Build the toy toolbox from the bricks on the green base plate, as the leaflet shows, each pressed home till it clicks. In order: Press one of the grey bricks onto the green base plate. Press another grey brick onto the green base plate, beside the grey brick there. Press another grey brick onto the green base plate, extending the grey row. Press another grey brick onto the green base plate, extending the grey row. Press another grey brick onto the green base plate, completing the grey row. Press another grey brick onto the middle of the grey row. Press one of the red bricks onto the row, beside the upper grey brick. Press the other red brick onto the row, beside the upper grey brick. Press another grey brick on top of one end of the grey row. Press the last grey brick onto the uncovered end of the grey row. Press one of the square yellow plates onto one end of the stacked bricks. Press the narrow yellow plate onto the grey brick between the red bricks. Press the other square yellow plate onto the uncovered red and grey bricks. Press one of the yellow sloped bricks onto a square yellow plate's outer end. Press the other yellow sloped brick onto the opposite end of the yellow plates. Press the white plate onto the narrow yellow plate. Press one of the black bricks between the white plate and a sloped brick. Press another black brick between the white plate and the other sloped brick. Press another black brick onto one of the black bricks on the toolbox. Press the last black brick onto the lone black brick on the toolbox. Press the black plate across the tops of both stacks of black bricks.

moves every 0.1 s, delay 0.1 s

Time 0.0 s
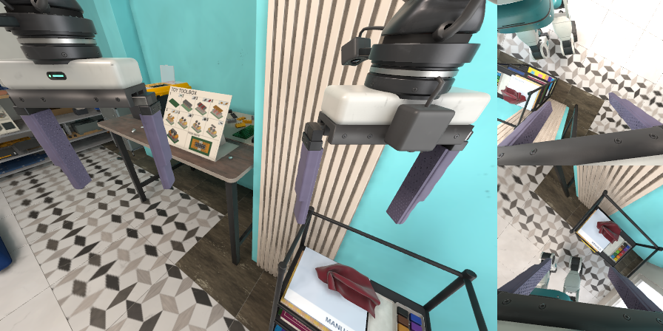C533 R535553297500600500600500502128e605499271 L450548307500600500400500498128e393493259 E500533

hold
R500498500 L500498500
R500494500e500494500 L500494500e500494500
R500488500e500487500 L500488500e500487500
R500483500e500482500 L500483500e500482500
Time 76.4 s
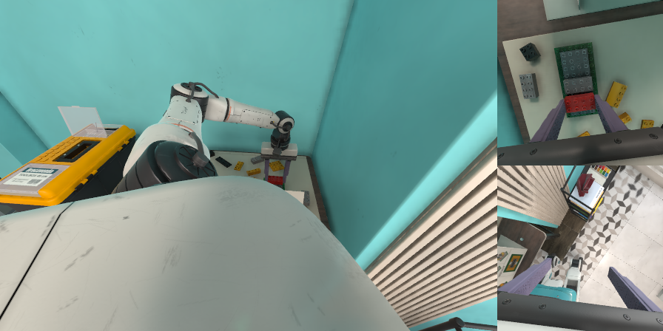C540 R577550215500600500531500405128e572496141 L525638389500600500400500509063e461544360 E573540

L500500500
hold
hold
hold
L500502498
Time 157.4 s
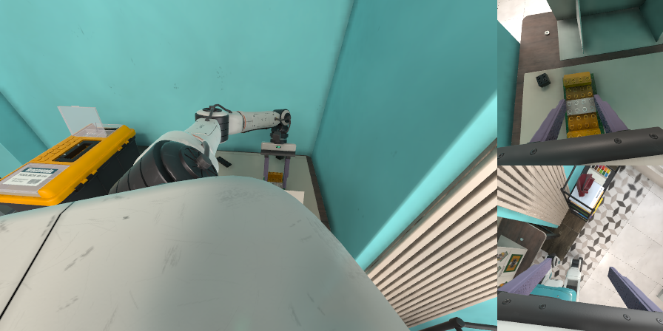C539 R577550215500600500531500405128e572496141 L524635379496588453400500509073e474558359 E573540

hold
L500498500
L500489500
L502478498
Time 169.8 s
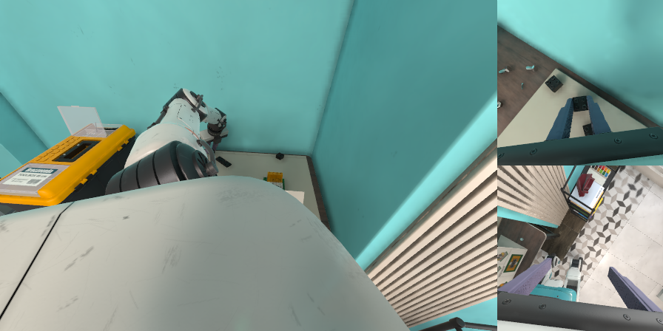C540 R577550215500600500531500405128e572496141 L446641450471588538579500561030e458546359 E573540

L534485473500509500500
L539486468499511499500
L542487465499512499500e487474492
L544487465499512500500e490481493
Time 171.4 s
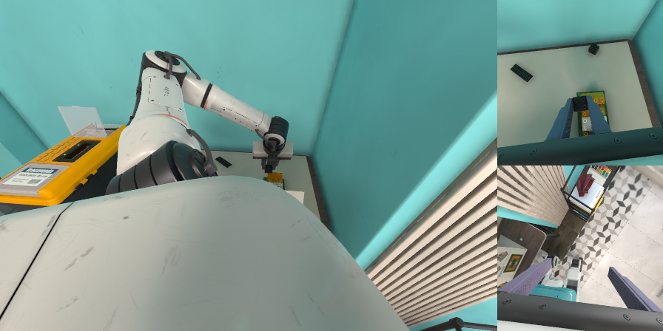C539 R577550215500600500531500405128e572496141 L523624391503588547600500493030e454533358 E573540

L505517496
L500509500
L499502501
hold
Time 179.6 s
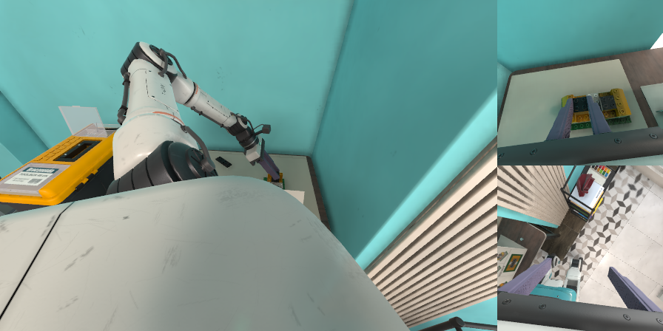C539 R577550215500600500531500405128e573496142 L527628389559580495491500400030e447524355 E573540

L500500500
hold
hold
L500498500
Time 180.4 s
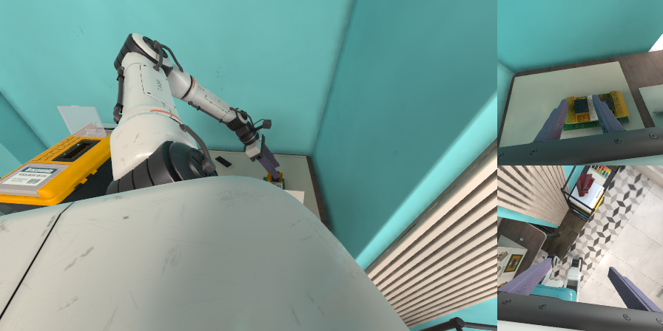C539 R577550215500600500531500405128e572496141 L525621390559581496493500400077e444518351 E573540

L456494530500480500500
L454501532499479500500
L454505533500479500500
L453507533500479500500
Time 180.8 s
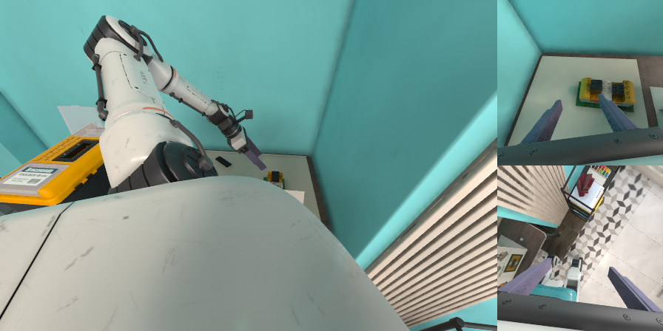C539 R577550215500600500531500405128e572496141 L506620403557581514524499403081e437515346 E573540

L452508533500478500500
L452508533500478501500
L453509532500478501500
L453511533501478501500
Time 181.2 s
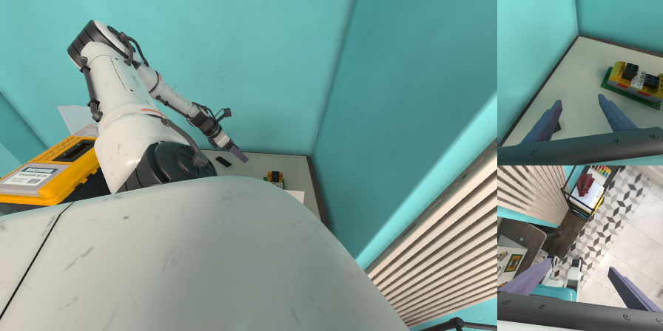C539 R577550215500600500531500405128e572496141 L487622415551581529551499414081e434516344 E573540

L453511533501478500500
L453511533500478500500
L453512532500478501500
L454513532500478501500
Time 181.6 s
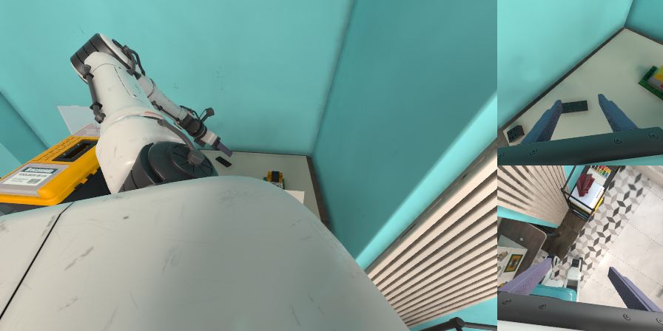C539 R577550215500600500531500405128e572496141 L465627430538581545577499436081e433521345 E573540

L454514532500478501500
L454514532501478501500
L458514529501480501500
L461514525500482501500
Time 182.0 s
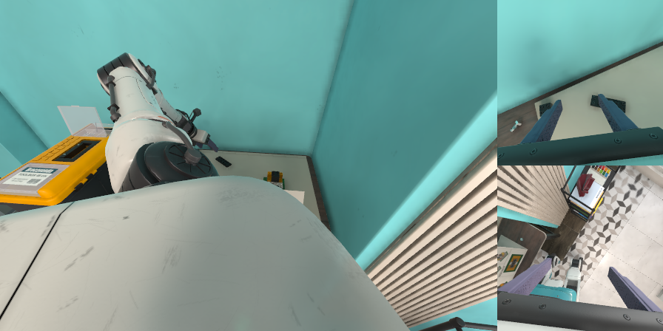C539 R577550215500600500531500405128e572496141 L442634445519581556595500469081e440532352 E573540

L468512520500485500500e528524516
L480508515500489500500e530521513
L486506512500493501500e528521510
L491505508501495501500e519518506
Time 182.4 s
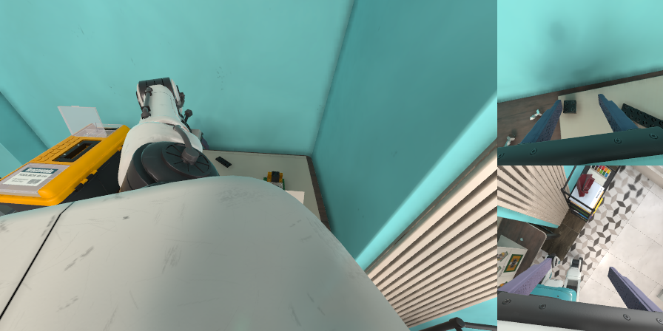C540 R577550215500600500531500405128e572496141 L430638452508581558599499487081e449540356 E573540

L496504503
hold
L499500500
hold
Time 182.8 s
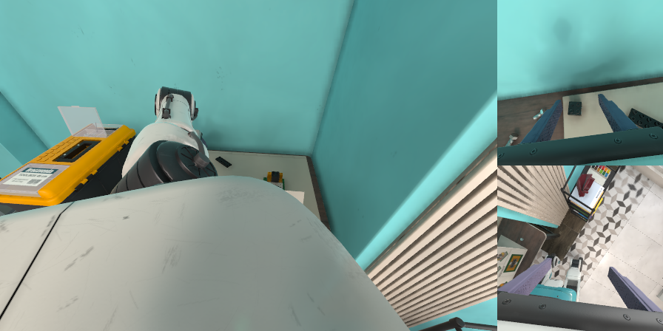C539 R577550215500600500531500405128e572496141 L428640454505581559600500492081e454545358 E573540

hold
L500505500
L500511499
L500514500
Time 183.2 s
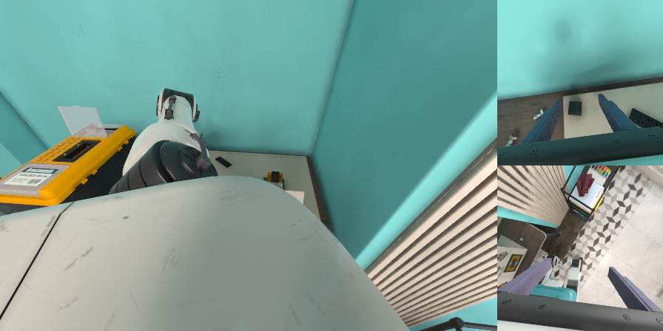C539 R577550215500600500531500405128e572496141 L428642454505581559600500491081e455548358 E573540

L500512500
L500509499
L500505500
hold
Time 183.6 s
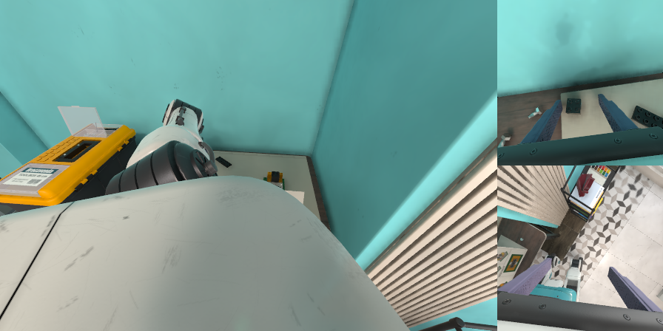C539 R577550215500600500531500405128e572496141 L428646454505581559600500492081e457554358 E573540

hold
L500500500500500500460
L500500500500500500460
L500500500500500500460
hold
L500500500500500500460
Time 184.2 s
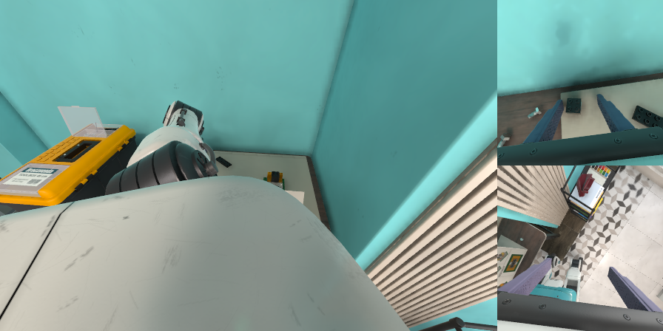C539 R577550215500600500531500405128e572496141 L428646454505581559600500492065e457554358 E573540

L500500500500500500460
L500500500500500500460
hold
hold
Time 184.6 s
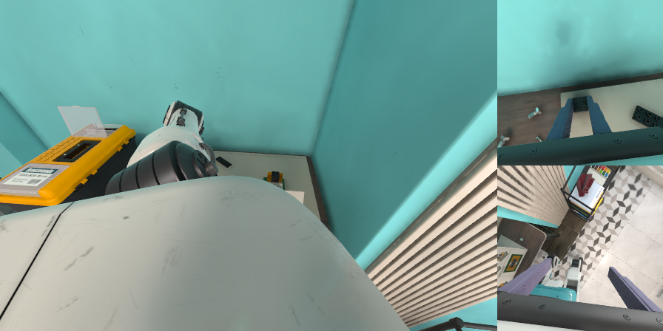C539 R577550215500600500531500405128e572496141 L428646454505581559600500492030e457554358 E573540

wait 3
L505491495500503500500
L514484487499507500500
Re500500501 L528483474499513500500e467444492
L540484465499519500500e466450486
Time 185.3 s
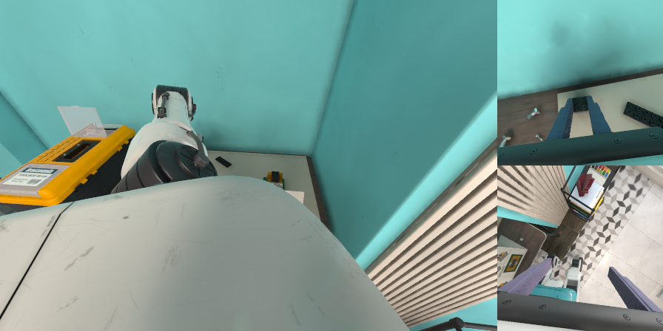C539 R577550215500600500531500405128e572496141 L433641448510581558598500482030e449538357 E573540

L550481461500524499500
L550483461500523499500
L546487461499522499500
L545489461499522499500
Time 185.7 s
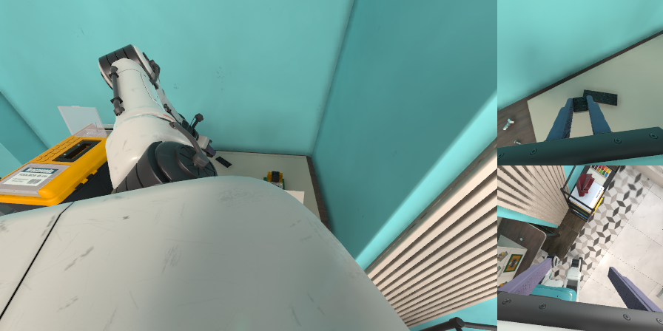C539 R577550215500600500531500405128e572496141 L455633432529581552587501450030e437522348 E573540

L544490460499522499500
L544490460499522499500
L544491460499521500500
L544492460499521500500
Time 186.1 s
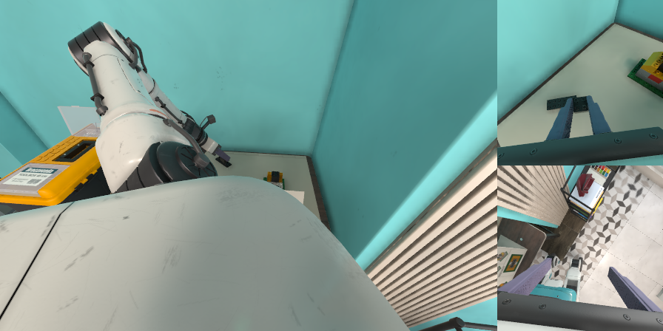C539 R577550215500600500531500405128e572496141 L475628415544581539566501424030e434514344 E573540

L544492460499521500500
L544491461499521500500
L545492461499521499500
L545493461499521499500
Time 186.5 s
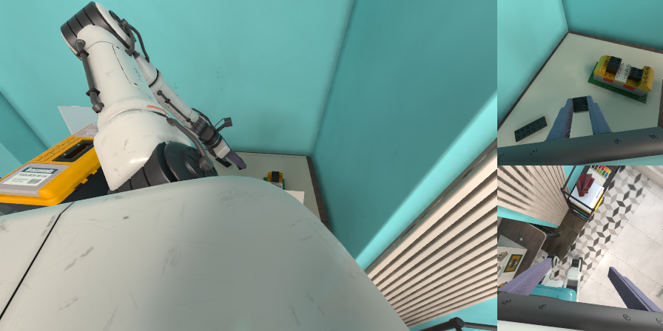C539 R577550215500600500531500405128e572496141 L496624398554581523538501407030e437509344 E573540

L544494461499521500500
L544496461499521500500
L545499461499521499500
L542502463500520499500
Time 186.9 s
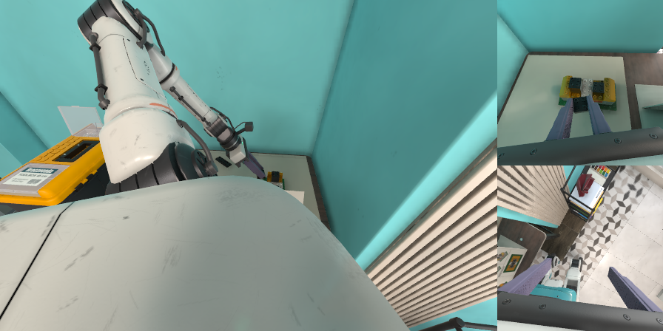C539 R577550215500600500531500405128e572496141 L516623381559581503506500400030e445508347 E573540

L530506474500514500500
L517508485500508500500
L507505494
hold
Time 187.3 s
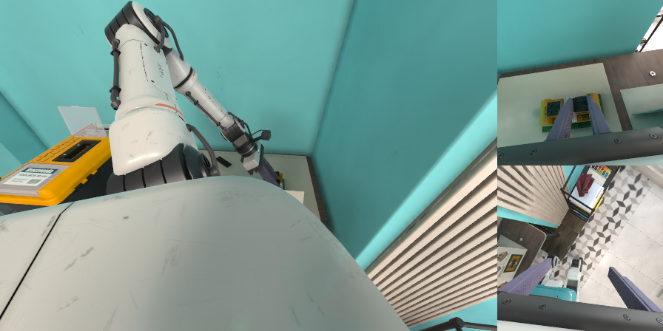C540 R577550215500600500531500405128e572496141 L525625373558581495491500400030e449510350 E573540

L500500500
hold
hold
L499502501
L499504501
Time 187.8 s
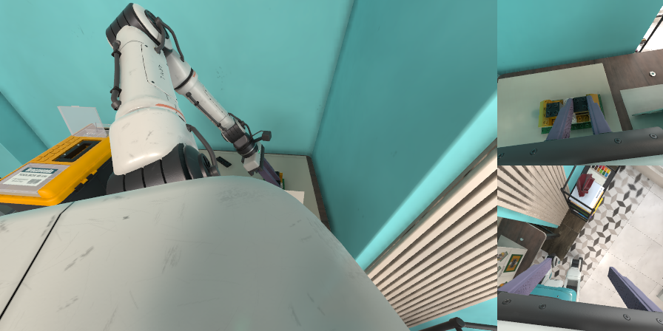C539 R577550215500600500531500405128e572496141 L525626373558581495491500400030e449511351 E573540

L500505500
L500506500
L500507500
L500508501500500500500
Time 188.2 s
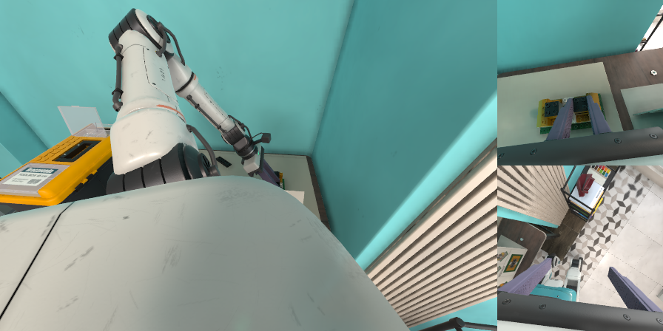C539 R577550215500600500531500405128e572496141 L526627373559581495491500400030e449512351 E573540

L500513500
L500516500
L500517500
hold
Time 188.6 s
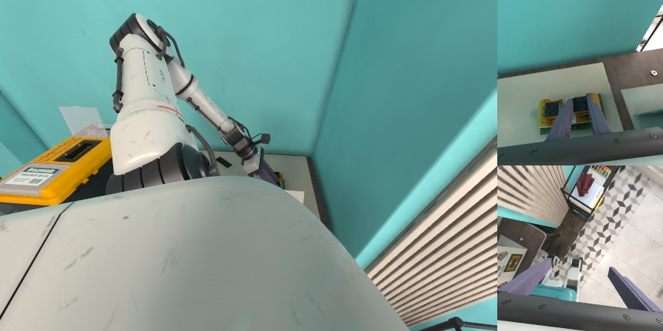C539 R577551215500600501531501405128e573496142 L526628374560580495491501400030e449514353 E573540

hold
L499509500
L499503501
L499499501
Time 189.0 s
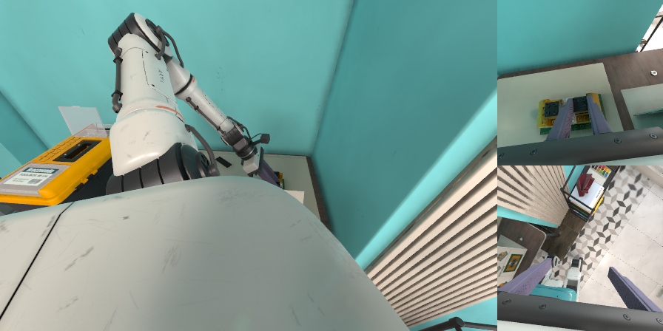C539 R577550215500600500531500405128e572496141 L525627373559580495491500400030e448513351 E573540

L499497500
L500497500
hold
hold
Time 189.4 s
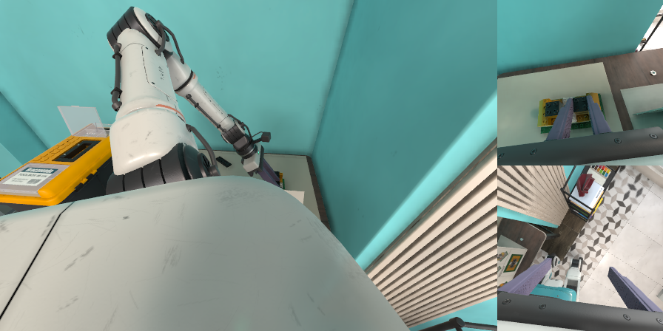C539 R577550215500600500531500405128e572496141 L525627373559581495491500400030e449512351 E573540

hold
L500501500499501499500
L500502500499501498500
L500503500500500498500
L501503500
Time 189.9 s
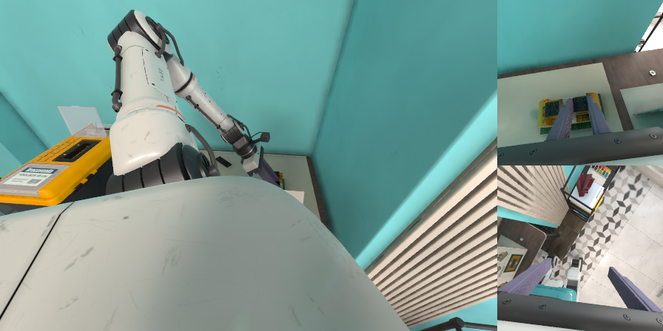C540 R577550215500600500531500405128e572496141 L525627373560580494490499400030e448514351 E573540

L501505499
L501507500
L501511499
L501514499
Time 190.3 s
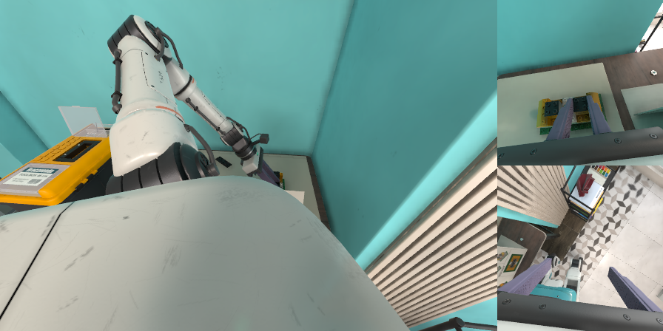C539 R577550215500600500531500405128e573496141 L525628373561579494490500400030e448515352 E573540

hold
L501513499
hold
hold
